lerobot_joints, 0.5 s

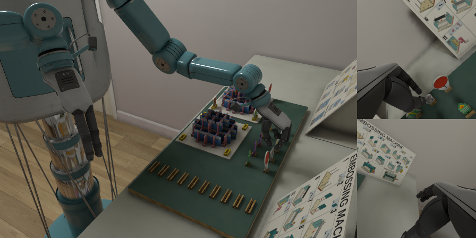R joints 93 12 -93 101 -127 87 -89, 473 19 330, 0 0 -100, 100 0 0, 96, tips 15 -12 123, 21 106 124, 4 106 125. L joints 15 27 19 72 16 -55 7, 473 555 87, 2 2 -100, -86 -50 -3, 1, tips 15 -35 124, 16 -58 125, 6 -44 74. Torso joints 458. Base. Camera 1008 -53 710, -73 38 -56, 48 88 -3
{"right_j1.pos": 92.6, "right_j2.pos": 11.7, "right_j3.pos": -92.9, "right_j4.pos": 100.7, "right_j5.pos": -127.2, "right_j6.pos": 87.1, "right_j7.pos": -89.1, "right_grip.pos": 100, "right_thumb_x.pos": 15.0, "right_thumb_y.pos": -12.0, "right_thumb_z.pos": 123.1, "right_index_x.pos": 21.2, "right_index_y.pos": 105.6, "right_index_z.pos": 124.3, "right_middle_x.pos": 4.0, "right_middle_y.pos": 106.3, "right_middle_z.pos": 125.3, "left_j1.pos": 15.4, "left_j2.pos": 27.3, "left_j3.pos": 18.5, "left_j4.pos": 71.6, "left_j5.pos": 15.9, "left_j6.pos": -55.5, "left_j7.pos": 7.1, "left_grip.pos": 1, "left_thumb_x.pos": 14.9, "left_thumb_y.pos": -34.6, "left_thumb_z.pos": 124.4, "left_index_x.pos": 15.8, "left_index_y.pos": -58.2, "left_index_z.pos": 125.5, "left_middle_x.pos": 5.7, "left_middle_y.pos": -43.5, "left_middle_z.pos": 74.4, "t1.pos": 457.6, "forward.pos": 0.0, "left.pos": 0.0, "turn_left.pos": 0.0}

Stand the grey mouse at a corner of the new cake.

{"right_j1.pos": 92.5, "right_j2.pos": 11.7, "right_j3.pos": -92.9, "right_j4.pos": 100.7, "right_j5.pos": -127.2, "right_j6.pos": 87.1, "right_j7.pos": -89.1, "right_grip.pos": 100, "right_thumb_x.pos": 15.0, "right_thumb_y.pos": -12.0, "right_thumb_z.pos": 123.1, "right_index_x.pos": 21.2, "right_index_y.pos": 105.6, "right_index_z.pos": 124.3, "right_middle_x.pos": 4.0, "right_middle_y.pos": 106.3, "right_middle_z.pos": 125.3, "left_j1.pos": 15.9, "left_j2.pos": 26.3, "left_j3.pos": 18.1, "left_j4.pos": 67.0, "left_j5.pos": 15.0, "left_j6.pos": -51.0, "left_j7.pos": 7.0, "left_grip.pos": 1, "left_thumb_x.pos": 15.1, "left_thumb_y.pos": -34.6, "left_thumb_z.pos": 124.4, "left_index_x.pos": 15.6, "left_index_y.pos": -58.2, "left_index_z.pos": 125.5, "left_middle_x.pos": 5.6, "left_middle_y.pos": -43.4, "left_middle_z.pos": 74.4, "t1.pos": 457.6, "forward.pos": 0.0, "left.pos": 0.0, "turn_left.pos": 0.0}
